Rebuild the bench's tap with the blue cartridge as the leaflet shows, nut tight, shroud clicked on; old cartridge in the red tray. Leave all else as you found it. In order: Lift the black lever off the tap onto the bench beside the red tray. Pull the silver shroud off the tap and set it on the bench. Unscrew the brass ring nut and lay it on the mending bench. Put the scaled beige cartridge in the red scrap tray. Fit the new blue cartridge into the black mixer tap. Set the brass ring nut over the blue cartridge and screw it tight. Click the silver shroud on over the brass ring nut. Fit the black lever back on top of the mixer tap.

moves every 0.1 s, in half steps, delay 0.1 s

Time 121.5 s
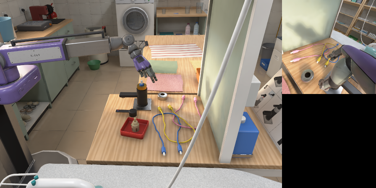C530 R511630513539592503527491404070t515505622i524589623m507590623r491531578l482532570e455588533

R516502517508534485500
R516500517508534485500
R514504516508532489500
R510514514506526491500
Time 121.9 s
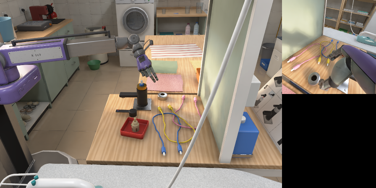C530 R515631517548587497501496400070t515505622i524589623m507590623r491531578l482532570e462590541

R507534507505518493500
R502562502503510496500
R500570500500504498500
R498558498
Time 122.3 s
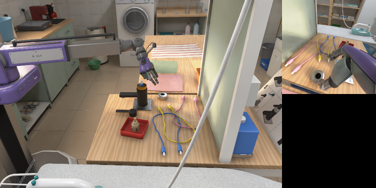C530 R517638519552585493487500401070t515505622i524589623m507590623r491531578l482532570e467597545

R496536497
hold
hold
hold
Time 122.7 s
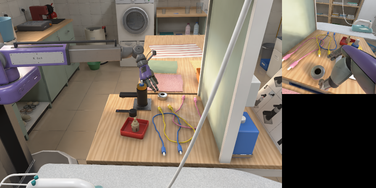C530 R517647519553585492486499401070t515505622i524589623m507590623r491531578l482532570e466605545

hold
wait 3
R505510497
R511524496
R521538493502500500500
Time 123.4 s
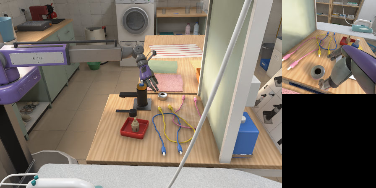C530 R517648519552585492486499401070t515505622i524589623m507590623r491531578l482532570e467606545

R526546492
R525546494
R521540495t500502500m500499500
R517528497t500505499i500496500m500496499
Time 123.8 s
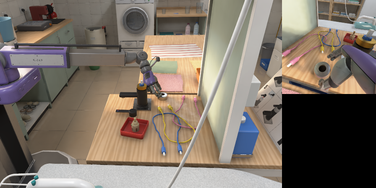C530 R522658518552585493486500401070t515505622i524589623m507590623r491531578l482532570e472614544

R511520496
Rt500504500i500495500m500495500
Rt500502500i500495500m500495500
Rt500502500i500494500m500495500
